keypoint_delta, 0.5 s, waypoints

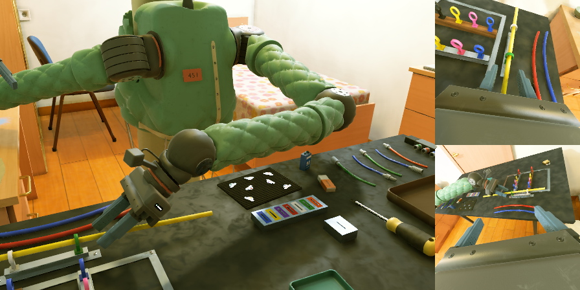R -475 223 727, 70 44 -57, -67 12 -73, 110. L -196 414 527, -74 58 -36, -44 0 90, 42. Camera 1260, 1 42 91, 100 -1 0

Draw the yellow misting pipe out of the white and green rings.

R500500500500500500500500500 L500500500518500462481500537
